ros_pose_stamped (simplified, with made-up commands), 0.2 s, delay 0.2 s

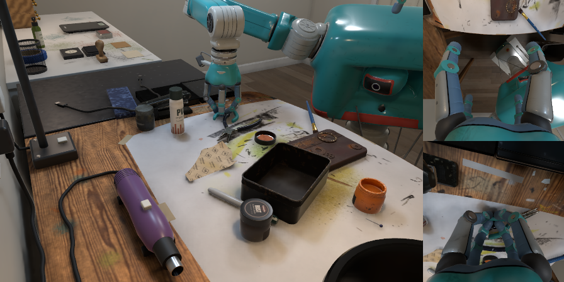R 398 -442 13, 0 -1 -100, -18 98 -1, 9, tips 0 -11 123, 10 0 123, 0 12 122, -10 0 124. L 417 -39 277, 0 0 -100, 0 -100 0, 126, tips 0 73 123, 73 0 123, 0 -73 123, -73 0 123. Camera 1125 -276 369, -83 -22 -52, -26 96 1
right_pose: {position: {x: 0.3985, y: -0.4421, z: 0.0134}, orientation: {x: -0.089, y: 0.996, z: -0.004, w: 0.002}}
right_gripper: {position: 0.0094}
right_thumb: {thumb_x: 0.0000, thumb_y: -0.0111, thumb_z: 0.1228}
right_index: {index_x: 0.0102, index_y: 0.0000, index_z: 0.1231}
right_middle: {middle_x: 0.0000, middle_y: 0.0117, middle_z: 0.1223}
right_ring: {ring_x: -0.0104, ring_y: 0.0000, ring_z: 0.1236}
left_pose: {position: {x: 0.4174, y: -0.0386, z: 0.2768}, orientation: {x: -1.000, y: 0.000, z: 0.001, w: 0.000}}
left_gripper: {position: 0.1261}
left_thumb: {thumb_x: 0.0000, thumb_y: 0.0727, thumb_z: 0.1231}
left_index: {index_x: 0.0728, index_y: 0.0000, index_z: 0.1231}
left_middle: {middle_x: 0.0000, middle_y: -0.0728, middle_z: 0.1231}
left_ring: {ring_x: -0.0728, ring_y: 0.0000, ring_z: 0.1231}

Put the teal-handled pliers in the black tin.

right_pose: {position: {x: 0.3978, y: -0.4423, z: 0.0180}, orientation: {x: -0.089, y: 0.996, z: -0.004, w: 0.001}}
right_gripper: {position: 0.0000}
right_thumb: {thumb_x: 0.0000, thumb_y: 0.0055, thumb_z: 0.1125}
right_index: {index_x: -0.0138, index_y: 0.0000, index_z: 0.1071}
right_middle: {middle_x: 0.0000, middle_y: -0.0103, middle_z: 0.1077}
right_ring: {ring_x: 0.0148, ring_y: 0.0000, ring_z: 0.1063}
left_pose: {position: {x: 0.4174, y: -0.0388, z: 0.2767}, orientation: {x: -1.000, y: 0.000, z: 0.001, w: 0.000}}
